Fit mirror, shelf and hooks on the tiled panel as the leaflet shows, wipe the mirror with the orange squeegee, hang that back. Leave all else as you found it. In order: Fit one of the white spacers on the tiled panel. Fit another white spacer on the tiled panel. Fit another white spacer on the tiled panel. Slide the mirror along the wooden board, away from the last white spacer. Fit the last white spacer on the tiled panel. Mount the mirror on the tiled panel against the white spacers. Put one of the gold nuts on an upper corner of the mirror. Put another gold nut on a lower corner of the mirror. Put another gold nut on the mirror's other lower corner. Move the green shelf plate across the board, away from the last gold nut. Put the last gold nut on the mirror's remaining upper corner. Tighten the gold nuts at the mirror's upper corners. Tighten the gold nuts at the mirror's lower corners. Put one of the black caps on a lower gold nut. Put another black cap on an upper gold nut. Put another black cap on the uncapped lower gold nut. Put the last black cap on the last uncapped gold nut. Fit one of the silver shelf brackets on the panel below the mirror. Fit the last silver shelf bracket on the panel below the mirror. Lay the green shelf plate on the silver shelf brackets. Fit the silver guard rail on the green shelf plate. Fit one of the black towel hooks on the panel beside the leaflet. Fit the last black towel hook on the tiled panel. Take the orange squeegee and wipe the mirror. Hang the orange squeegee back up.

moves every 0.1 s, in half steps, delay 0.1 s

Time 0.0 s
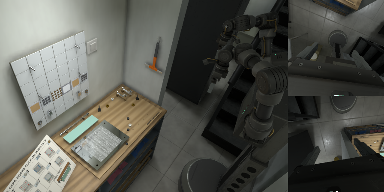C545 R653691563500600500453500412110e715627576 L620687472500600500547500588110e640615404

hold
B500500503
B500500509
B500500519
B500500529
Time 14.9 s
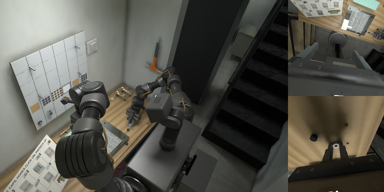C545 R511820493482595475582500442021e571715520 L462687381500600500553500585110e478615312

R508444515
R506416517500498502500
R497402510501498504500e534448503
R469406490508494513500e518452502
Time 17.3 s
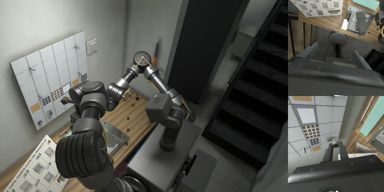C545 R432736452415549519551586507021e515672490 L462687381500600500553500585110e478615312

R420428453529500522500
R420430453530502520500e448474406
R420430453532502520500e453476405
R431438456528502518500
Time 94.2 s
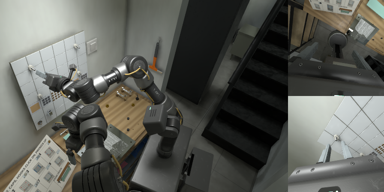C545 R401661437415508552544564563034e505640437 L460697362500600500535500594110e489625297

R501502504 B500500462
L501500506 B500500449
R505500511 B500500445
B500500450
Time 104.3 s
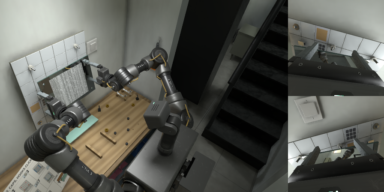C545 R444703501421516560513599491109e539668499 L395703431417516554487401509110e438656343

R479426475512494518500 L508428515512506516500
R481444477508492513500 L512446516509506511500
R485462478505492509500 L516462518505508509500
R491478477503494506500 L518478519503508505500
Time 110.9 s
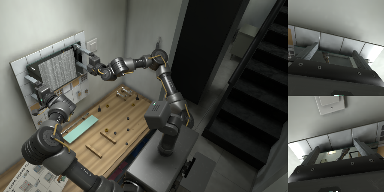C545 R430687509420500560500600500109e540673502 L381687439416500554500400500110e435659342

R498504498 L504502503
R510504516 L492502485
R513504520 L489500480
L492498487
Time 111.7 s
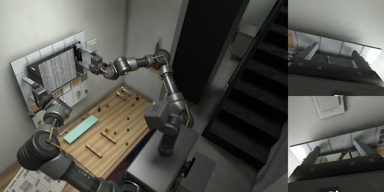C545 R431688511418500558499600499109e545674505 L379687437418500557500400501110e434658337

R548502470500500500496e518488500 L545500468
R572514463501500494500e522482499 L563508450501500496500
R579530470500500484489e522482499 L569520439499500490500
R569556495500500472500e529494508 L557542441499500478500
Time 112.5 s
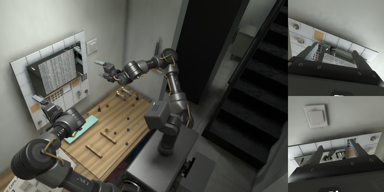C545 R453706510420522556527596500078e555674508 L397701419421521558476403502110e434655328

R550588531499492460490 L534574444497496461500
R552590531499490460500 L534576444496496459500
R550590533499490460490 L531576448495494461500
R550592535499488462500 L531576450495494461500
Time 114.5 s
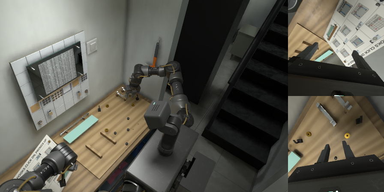C545 R507796543486598509591509541041e572703519 L426761374471590532404471495110e423672302

R541562524489482478500
R528544518492486485500
R521530511493492489500e480530501
R510514503497496495500e492522499
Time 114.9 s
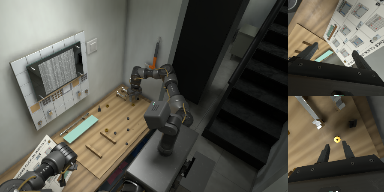C545 R514808547499600501586501551041e564710519 L425761374471590531404471495110e424672302

R506506501
hold
hold
hold
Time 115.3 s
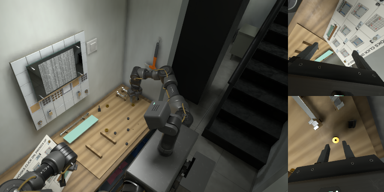C545 R515809547500600500585500552041e563713519 L425761374471590532404471495110e424672302

R500524500
R500548498
R502562498500500498500
R500556500
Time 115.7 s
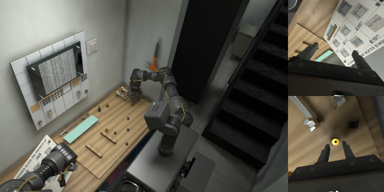C545 R515815547500600500585500552041e562716519 L425761374471590532404471495110e424672302

R500536498
hold
hold
R500498500502500500476
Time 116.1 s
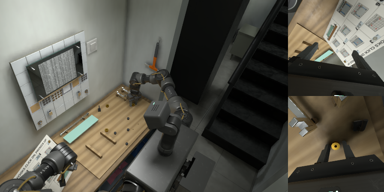C545 R515822547501600500585500552041e559720519 L425761374471590532404471495110e424672302

hold
hold
hold
hold
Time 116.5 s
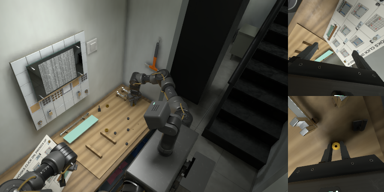C545 R515822547501600501585499552025e560720519 L425761374471590532404471495110e424672302

hold
R500500500500500500491
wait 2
R500474500
R500444500
R496412497
R491396491500500502500
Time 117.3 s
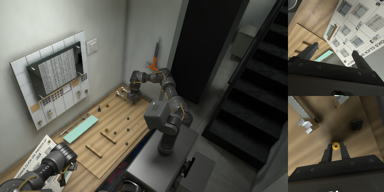C545 R515816547500600501585499552025e561717519 L425761374471590531404471495110e424672302

R476392481507498511500e536436501
R461398472513498520500e550446501 Le500498500
R452402465517500525500
R447404462517500525500
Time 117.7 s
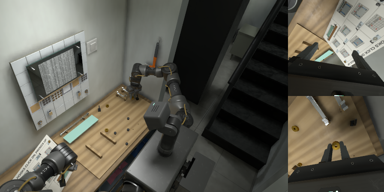C545 R511796544493600506585503553025e569706519 L425762374471590531404471495110e424672302

R445406460517498525500
R443404462519498527500
R445406462519498527500
R447404460519500527500e507464493
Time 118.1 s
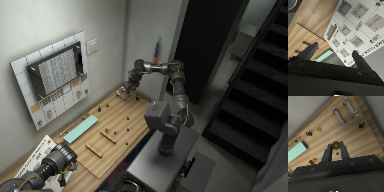C545 R499776536475595518583511555025e576699519 L425761374471590531404471495110e424672302

R447402460517500525500
R445402460517498525500
R445404460519498525500
R445404462519498527500
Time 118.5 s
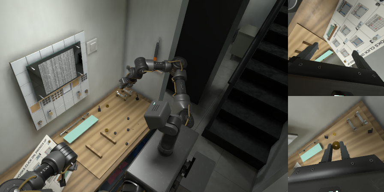C545 R488756528459586530580519557025e576692518 L426761374471590531404471495110e424672302

R447402462519500527500
R447402460519500525500e474452484
R447400460519500525500e468448480
R445398458519498527500e469440474
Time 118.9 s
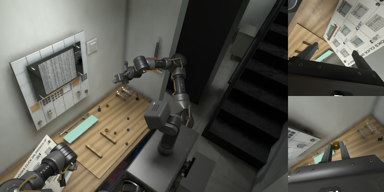C545 R478736520444572540576525560025e572684515 L425761374471590531404471495110e424672302

R447400458519498527500e470436468
R447400460521500525500e464438467
R449400461521500525500e462446467
R449400459519500525500e465440459
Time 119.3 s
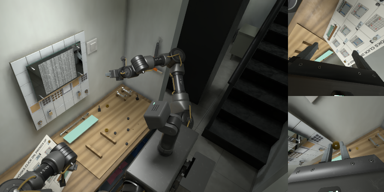C545 R466715512432555549570530564025e565671509 L425761374471590531404471495110e424672302

R449398459519500527500e468434451
R449398459519500527500e466442453
R451398457521498527500e464454457
R451398459521500525500e462460456
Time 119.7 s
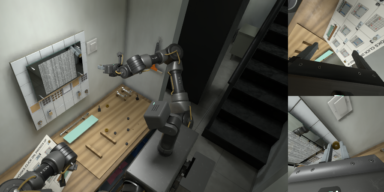C545 R456695504424535555565533569025e558659500 L425761374471590531404471495110e424672302

R451398459521500525500e460464454
R451400459519500525500e462466454
R457412462517500525500e467472461
R466428469513500520500e474480468
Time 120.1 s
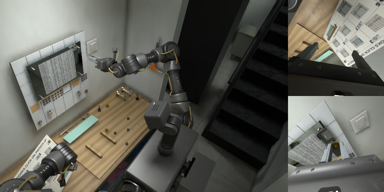C545 R446674496420514558559534574025e550651491 L425761374471590531404471495110e424672302

R479452479510500514500
R487470488
R496488497503500505500
R500496500
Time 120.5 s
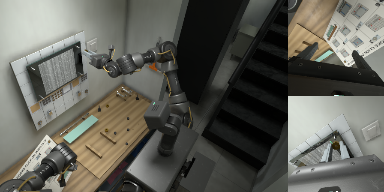C545 R440663491419501559555534576025e545648485 L425761374471590532404471495110e424672302

R500500500
hold
hold
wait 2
R489500509
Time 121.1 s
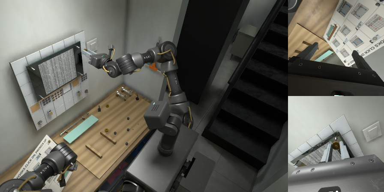C545 R440663490419500558555534576025e545648485 L425761374471590532404471495110e424672302

R478500515500498500500
R473500519
R475500519
R482500516
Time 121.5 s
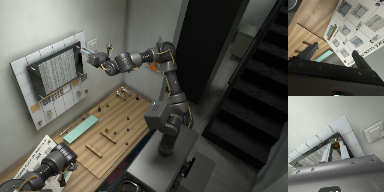C545 R436663493419500558555534577025e544650487 L425761374471590532404471495110e424672302

R486500510
R491500507
R493500505
R493500505
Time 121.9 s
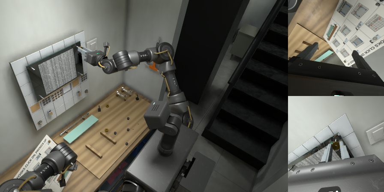C545 R433663495418500558554534577025e543652488 L425761374471590532404471495110e424672302

R493500505
R491498505
R489498509
hold
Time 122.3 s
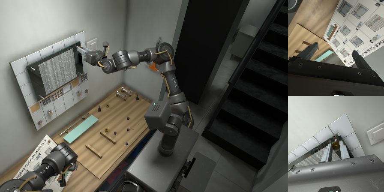C545 R432663496418500558554534577025e542653488 L426761374471590532404471495110e424672302

R489500509
R489500509500500500500
hold
hold
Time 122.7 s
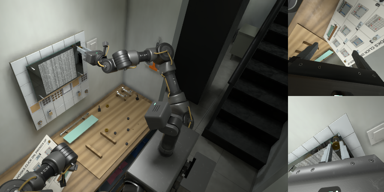C545 R432663496418500558554534577025e542653488 L426761374471590532404471495110e424672302

R502500500
R516500490
R534502476e517482490
R547498470e520476487
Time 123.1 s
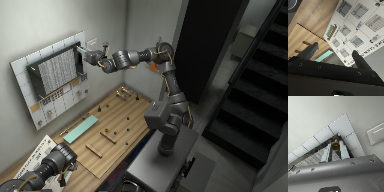C545 R433663496418500558554534577025e543653488 L425762374471590531404471495110e424672302

R540496473
R525498483
hold
hold
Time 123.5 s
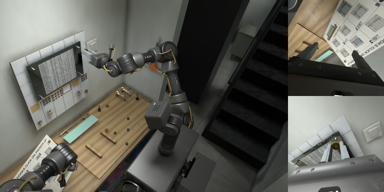C545 R441663490418500558554534577025e546649486 L426761374471590532404471495110e424672302

R498500502
hold
hold
hold
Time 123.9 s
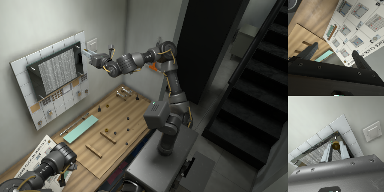C545 R440663491418500558554534577025e546649486 L425762374471590531404471495110e423672302

hold
hold
hold
R491498509
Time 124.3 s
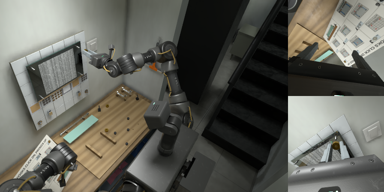C545 R440663491418500558554534577025e546649486 L425761374471590532404471495110e424672302

R480498515
R473498521
R475500519500500502500
R480498515
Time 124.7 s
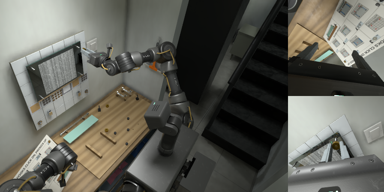C545 R437663493418500558555534577025e544651487 L426761374471590532404471495110e424672302

R486498510
R491498505
R493500505
R493500505
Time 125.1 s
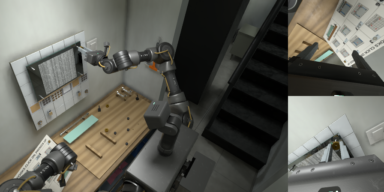C545 R433662496418500558554534577025e543652488 L425761374471590532404471495110e424672302

R493500505
R495498503
R496496499
R498498498
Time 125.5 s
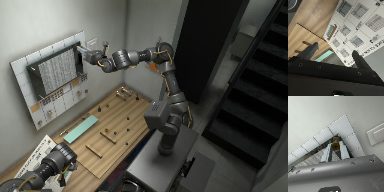C545 R432662497418500558554534577025e542653489 L425761374471590532404471495110e424672302

R498500498
R500502498
R500504500
R502502502
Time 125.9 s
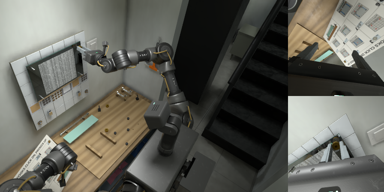C545 R432662496418500558554534577025e542653488 L425761374471590532404471495110e424672302

hold
R502500502
R502498502
hold
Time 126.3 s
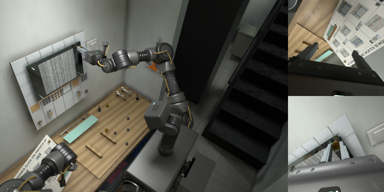C545 R432663497418500558554534577025e542653489 L425761374471590532404471495110e424672302

R500496500
hold
R498498498
R498500500
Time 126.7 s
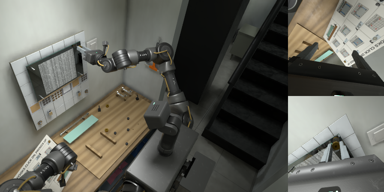C545 R432662497418500558554534577025e542653489 L425761374471590532404471495110e424672302

R498502502
R497502504
hold
hold
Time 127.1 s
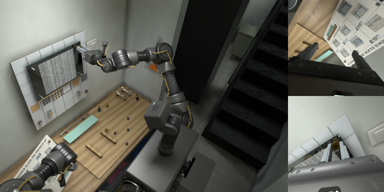C545 R431662497418500558554534577025e542653489 L425761374471590532404471495110e424672302

hold
R495498503
R489498507
R486500510
R486502510500500500515
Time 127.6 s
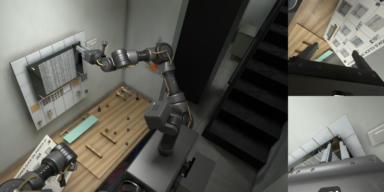C545 R430662498418500558554534577025e541654489 L425761374471590532404471495110e424672302

hold
hold
R498500500
hold
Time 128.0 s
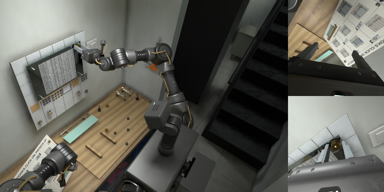C545 R428663499419500558554534577040e541655489 L425761374471590532404471495110e424672302

hold
hold
hold
hold
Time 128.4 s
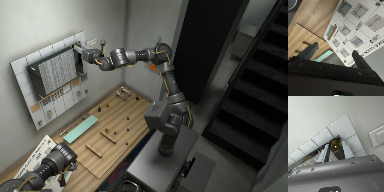C545 R428662499418500558554534577040e540655489 L425761374471590532404471495110e424672302

R516500488e511488493
R536500475
R554504463498500500500
R560516460496500497500
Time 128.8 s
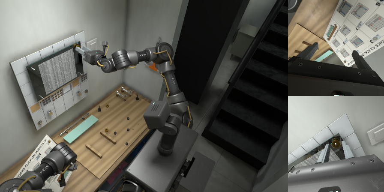C545 R433663496418500558554535577040e542653488 L425762374471590531404471495110e424672302

R548552470485498490500
R532584484472494482500e512506514
R521608495467494477500e509518523
R516614498467494475500e506526527
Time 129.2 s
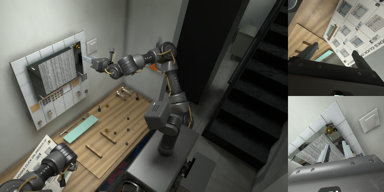C545 R442675490417514554555540573040e546652489 L425761374471590532404471495110e424672302

R517616496465496475500e502532529
R519612493465496475500e502534531
R519612493467496475500e500536530
R519612495467498475500
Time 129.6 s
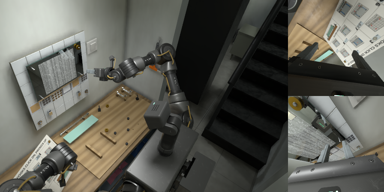C545 R445698489420539546560547565040e547658495 L425761374471590532404471495110e424672302

R519614495467498475500
R519612493465500473504
R521612493467500473500
R521610493467500473500e495544524
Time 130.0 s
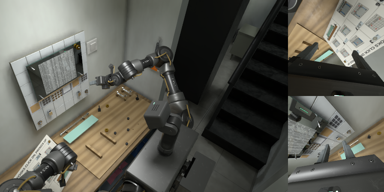C545 R449721488429562533568549554044e546667501 L425761374471590532404471495110e423672302

R523610493469502474497
R523608493470502472500
R523610493470502472500
R521608493470504472500
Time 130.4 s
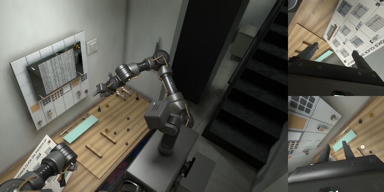C545 R454744486443580518578546542041e544676506 L425761374471590532404471495110e423672302

R523608493470504470500e480550511
R523606491472504470500e477548507
R523606491472504470500e475552505
R523606491474506470500
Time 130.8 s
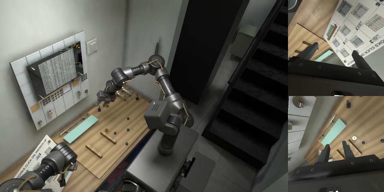C545 R458766485462592501588536531041e540687508 L425761374471590532404471495110e423672302

R525606493474506468500
R525606493474506468500
R525602493476506468500
R523600493478504469500
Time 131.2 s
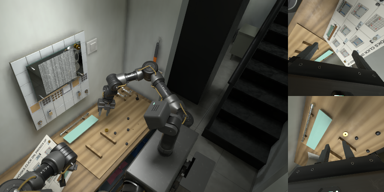C545 R463788483482597484595521522041e533699508 L425761374471590532404471495110e424672302

R523592493480504471500
R519576495483504475500
R515554496489504480500
R510536497494502487500
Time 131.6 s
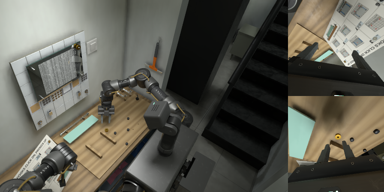C545 R468805482501596471598504517041e525712505 L425761374471590531404471495110e424672302

R504518499497502494500
R502508498
hold
hold
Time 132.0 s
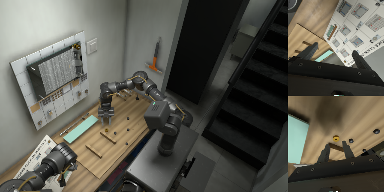C545 R468809482505595469599500516041e521716502 L425761374471590532404471495110e424672302

hold
R501522494e494506497
R504544486500498500500
R506558483
R504552484
